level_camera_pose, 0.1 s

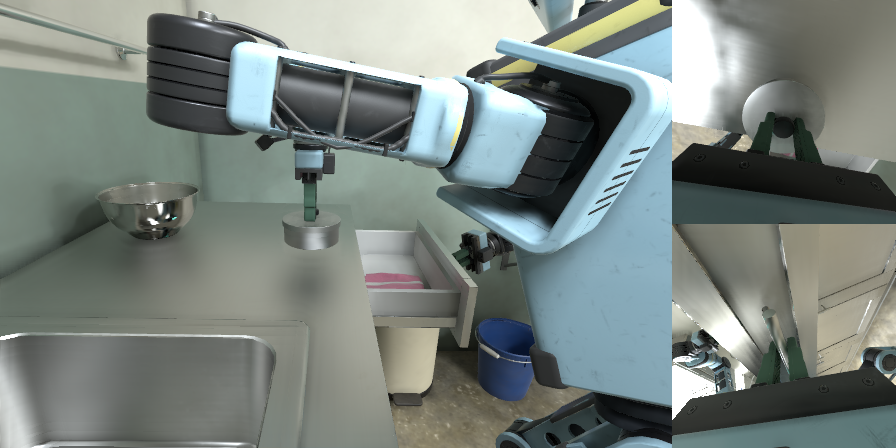R 315 400 878, -87 24 -43, 26 96 0, 12. L -44 198 662, 0 100 -1, 0 1 100, 26. Base. Camera 1205, 1 32 95, 100 -3 0
R579600470413524457526596500012 L489550416500600499500501600026 B500500500

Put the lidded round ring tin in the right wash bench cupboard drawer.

R578600469413524457526596500000 L497549426500600499500501600000
